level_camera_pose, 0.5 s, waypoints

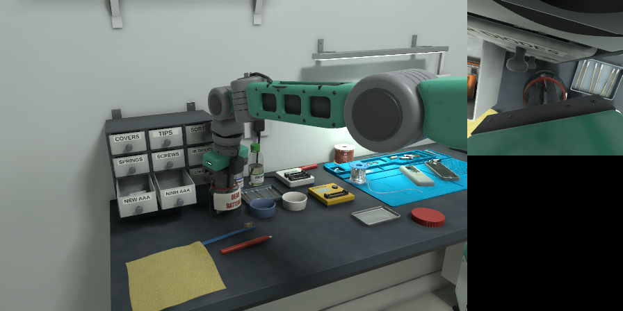R -41 376 763, -10 98 14, 67 -3 74, 9. Camera 407, -1 32 95, 100 4 0
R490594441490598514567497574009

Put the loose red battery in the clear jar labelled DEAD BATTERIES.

R490590441490598514567497574024
